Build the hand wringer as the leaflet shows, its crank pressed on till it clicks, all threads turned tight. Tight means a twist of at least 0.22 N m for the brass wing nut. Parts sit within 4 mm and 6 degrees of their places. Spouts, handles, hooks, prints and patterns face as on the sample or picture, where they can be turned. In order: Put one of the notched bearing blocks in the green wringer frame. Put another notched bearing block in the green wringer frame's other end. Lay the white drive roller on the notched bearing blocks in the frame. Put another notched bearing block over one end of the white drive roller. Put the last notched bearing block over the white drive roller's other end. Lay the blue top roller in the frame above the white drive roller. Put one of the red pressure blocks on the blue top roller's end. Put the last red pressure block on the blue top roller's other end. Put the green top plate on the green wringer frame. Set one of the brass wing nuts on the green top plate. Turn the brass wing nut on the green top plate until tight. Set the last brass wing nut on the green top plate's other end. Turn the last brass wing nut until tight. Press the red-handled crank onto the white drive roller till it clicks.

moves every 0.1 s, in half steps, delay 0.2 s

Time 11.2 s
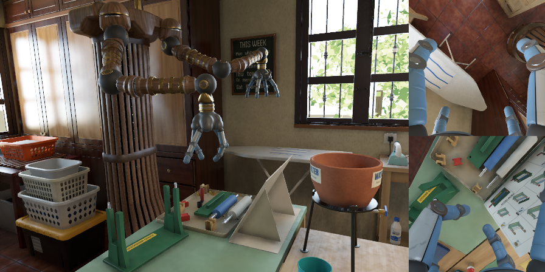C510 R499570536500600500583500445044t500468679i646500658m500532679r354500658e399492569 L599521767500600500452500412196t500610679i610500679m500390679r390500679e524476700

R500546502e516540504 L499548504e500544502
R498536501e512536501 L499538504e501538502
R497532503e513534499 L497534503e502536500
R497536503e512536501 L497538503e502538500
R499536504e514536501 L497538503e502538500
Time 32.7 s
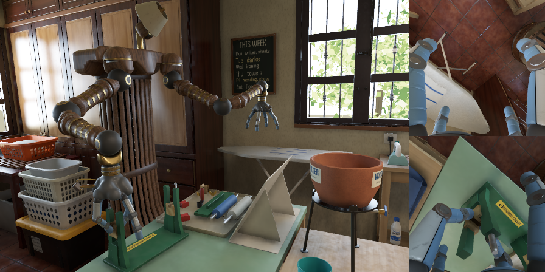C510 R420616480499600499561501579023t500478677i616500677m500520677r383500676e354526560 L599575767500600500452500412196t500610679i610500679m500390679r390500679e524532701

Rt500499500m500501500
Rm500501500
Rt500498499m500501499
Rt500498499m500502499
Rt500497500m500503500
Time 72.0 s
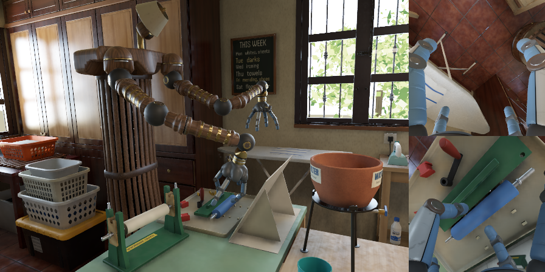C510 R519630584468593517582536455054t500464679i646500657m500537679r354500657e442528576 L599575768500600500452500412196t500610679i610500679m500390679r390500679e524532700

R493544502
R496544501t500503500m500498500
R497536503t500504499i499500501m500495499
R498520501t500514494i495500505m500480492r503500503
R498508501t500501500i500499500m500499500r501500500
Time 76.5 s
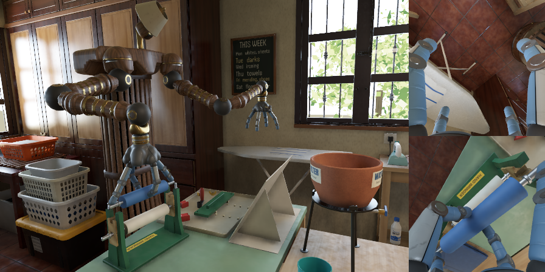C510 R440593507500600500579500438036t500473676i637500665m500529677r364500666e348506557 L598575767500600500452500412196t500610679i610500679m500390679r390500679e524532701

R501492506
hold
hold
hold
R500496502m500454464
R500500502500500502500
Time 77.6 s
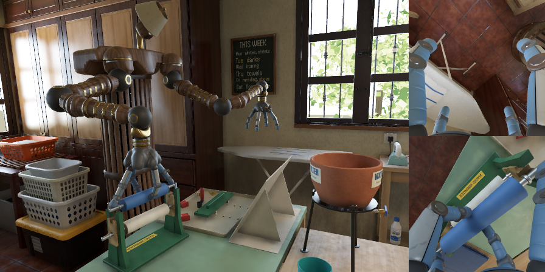C510 R440598507499600500579501438036t500473676i637500665m500528677r364500666e350509557 L599575767500600500452500412196t500610679i610500679m500390679r390500679e524532701

R499514504
R501510504
R499510504
hold
hold
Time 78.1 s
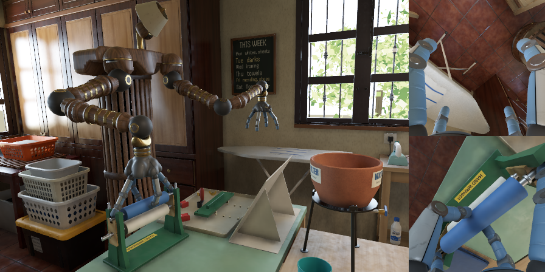C510 R440605507499600499579500438036t500473676i637500665m500529677r364500666e350512557 L599575767500600500452500412196t500610679i610500679m500390679r390500679e524532701

hold
R499500504t500524486i494500504m500463475r502500502
Rt500509496i498500501m500486494r502500501
Rt500499500i500500501m500501500r501500500
Rt500499500r500500501
Rt500499499m500501499r499500499
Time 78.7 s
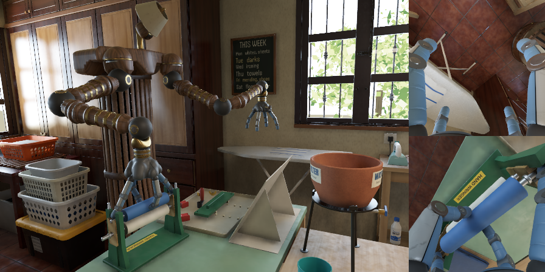C510 R440605507500600499579500438038t500472677i638500664m500529677r365500667e350512557 L599575767500600500452500412196t500610679i610500679m500390679r390500679e524532701

Rt500498499i499500501m500501499
Rt500498499m500502499
Rt500498500r497500498
R501498504i498500502
R501480506r497500498
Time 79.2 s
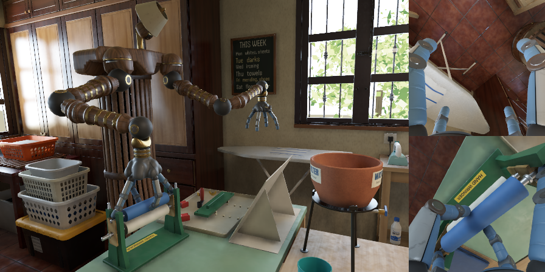C510 R440605506499600499579500438044t500469676i639500664m501532676r367500668e350512557 L598575767500600500452500412196t500610679i610500679m500390679r390500679e524532700

R504456511500502500500i499500500
R512432528500506498500t500498501i503500498m500502501r496500497e497468495
R523424551499512496500t500498502i510500491m499503502r490500491e495466495
R534436572499518496500t500500502m499500502r491500492e497478497
R543456586499522494500e502496499
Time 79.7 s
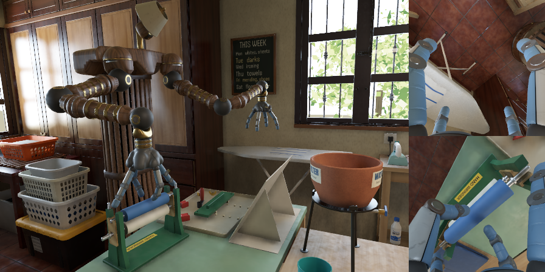C510 R442595510500600499577499436047t500467677i635500667m501534677r362500665e349508557 L599575767500600500452500412196t500610679i610500679m500390679r390500679e524532701

R548476592499526494500t500503501i507500494m500497501e511508498
R549494594501526494500t500500501m500501500e517520498
R549508596502526492500t500508496i504500497m500489495r498500498e521530499
R547516596502526492500t500501500i503500497m500498500r496500496e523534499
R546530591502524492500t500507497i501500499m500492497r497500497e527540500
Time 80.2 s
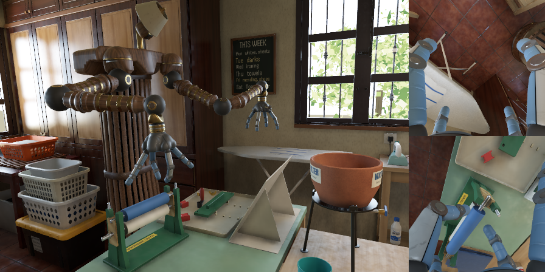C510 R454587533505600497560494420046t500468679i643500660m500533678r358500661e348506557 L599575767500600500452500412196t500610679i610500679m500390679r390500679e524532701

R543546586502522492500t500512495i497500502m500484493r500500499e530550503
R538562575501518494500t500497501i501500499m500502502r495500496
R530576563501516494500t500493503i502500498r495500496
R523588549501512494500r491500492
R516596537501508496500r495500496e522562518
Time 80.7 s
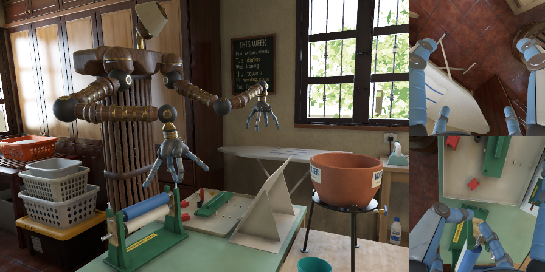C510 R467602557511599496540492409034t500472677i644500659m500526677r358500662e355522559 L599575767500600500452500412196t500610679i610500679m500390679r390500679e524532700

R510596525500506498500e521554517
R506592518e518550519
R502572511499502498500e513540515
R499548504
R497522503
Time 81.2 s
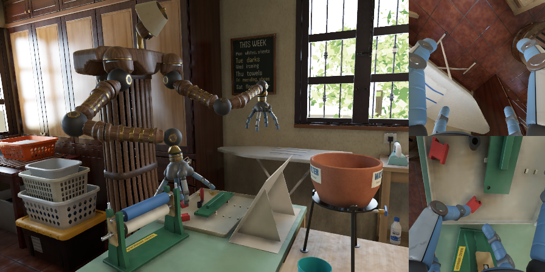C510 R470626563512599496535492407041t500469679i646500657m500530679r355500659e358535563 L599575767500600500452500412196t500610679i610500679m500390679r390500679e524532700

R498504501
hold
hold
R499514504
R499532506500502502500
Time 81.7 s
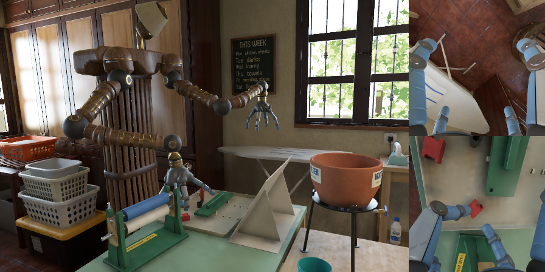C510 R470631563513599496535491407041t500469679i646500657m500530679r356500659e358538564 L598575767500600500452500412196t500610679i610500679m500390679r390500679e524532700

R499542506
R500542502t500502500m500497500
R500532502t500505500m500495500e509512506
R497520503e508506502
R497508503t500502499i499500501m500496498r499500499
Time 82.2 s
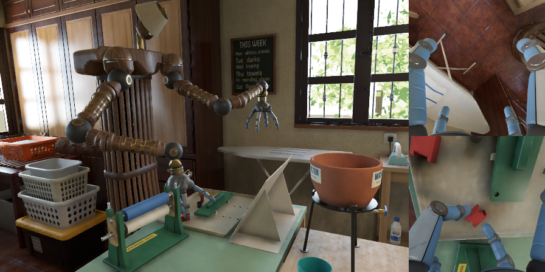C510 R470640563512599496534492406039t500470679i646500657m500529679r356500659e360543567 L599575767500600500452500412196t500610679i610500679m500390679r390500679e524532700

Rt500505498i496500504m500491496r501500501
Rt500501500i500500501m500497499r498500498
Rt500504499i497500503m500494498r500499500
Rt500499500i501500499m500501501r498500498
Rt500504498i499500501m500495497r501500500
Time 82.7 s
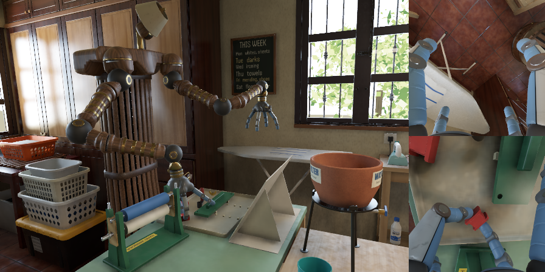C510 R470642563512599496534492406026t500476678i644500660m500521677r357500660e360544567 L599575767500600500452500412196t500610679i610500679m500390679r390500679e524532700

Rt500508496i496500504m500489494r504500503
R500486502t500510495i492500507m500487493r507500506
R500466502i491500507r506500505
R500440502i492500506r505500503
R498416500500504500500i492500506r505500503e496462481
R497402495500508500500i493500505e495456478
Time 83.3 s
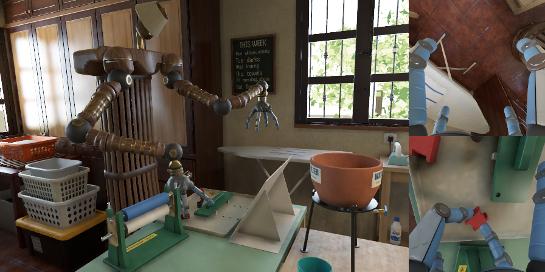C510 R470637563512599495534491406023t500477677i635500666m500520676r366500668e359541566 L599575767500600500452500412196t500610679i610500679m500390679r390500679e524532700

R496396493500510500500r499500499e496456481
R495396486502516500500i499500501e498458481
R493398480501522502500e502460482
R492410475501528502500e504466484
R490422471501532502500e505474489
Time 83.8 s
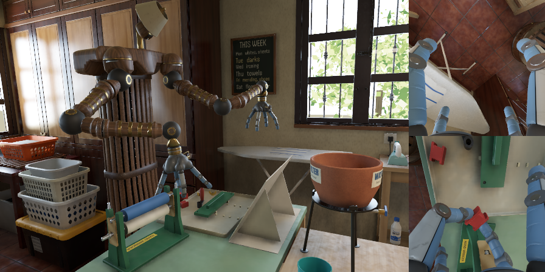C510 R469611560512599494524492403023t500477677i628500672m500520676r376500674e356529561 L598575767500600500452500412196t500610679i610500679m500390679r390500679e524532700

R489440469501536502500e504480491
R488454466500536502500e504484493
R488464466500536500500e505490495
R489472467500534500500e505494497
R489478469498534501500e507496498
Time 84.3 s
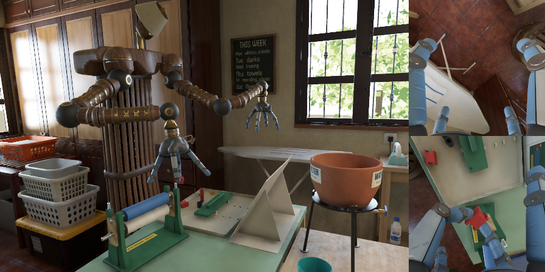C510 R466595552509599492496493400023t500477677i628500672m500520676r376500674e355524559 L599575767500600500452500412196t500610679i610500679m500390679r390500679e524532700

R489480469498536501500e507498498
R489482469498536500500e507500498
R489484469498534500500e507500498
R487490468498534500500e509502498
R489496469498534500500e508504500
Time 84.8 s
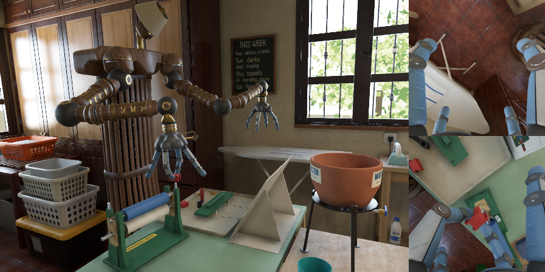C510 R463588541505599489460492409023t500477677i628500672m500520676r376500674e355523559 L599575767500600500452500412196t500610679i610500679m500390679r390500679e524532700

R492504475498528500500
R493514486498518500500
R495516495498508500500
hold
hold
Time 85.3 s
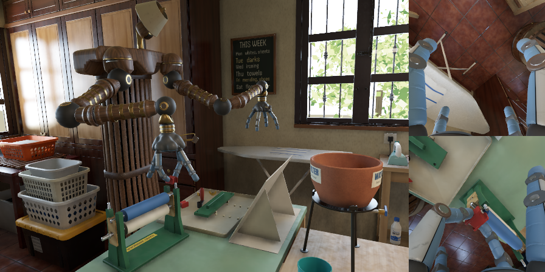C510 R461590534503599488439492421023t500477677i628500672m500520676r376500674e355526560 L599575767500600500452500412196t500610679i610500679m500390679r390500679e524532700

hold
R500498502500500498500
R499500498503500497500
R499500498505500495500
R498500500505500495500
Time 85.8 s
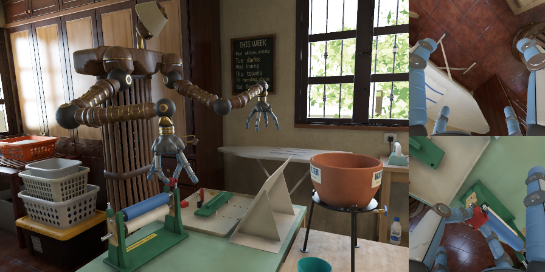C510 R461591533504599488438492422023t500477677i628500672m500520676r376500674e355526560 L599575767500600500452500412196t500610679i610500679m500390679r390500679e524532700

R498504501
R500510502
R499514504
R499512504
hold
